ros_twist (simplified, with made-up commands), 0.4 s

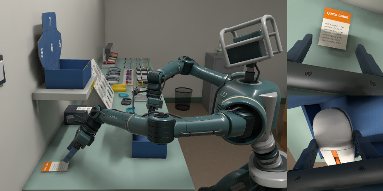R 421 116 129, 2 26 -96, 33 -91 -24, 69. L 677 367 62, 55 27 -79, 42 -91 -1, 85. Base. Camera 83 1217 627, 30 -90 -30, -95 -32 2

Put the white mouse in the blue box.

right_twist: {linear: {x: 0.021, y: 0.008, z: -0.181}, angular: {x: 0.00, y: 0.00, z: 0.00}}
right_gripper: {position: 0.065}
left_twist: {linear: {x: 0.000, y: 0.000, z: 0.000}, angular: {x: 0.00, y: 0.00, z: 0.00}}
left_gripper: {position: 0.085}
cmd_vel: {linear: {x: 0.000, y: 0.000}, angular: {z: 0.000}}
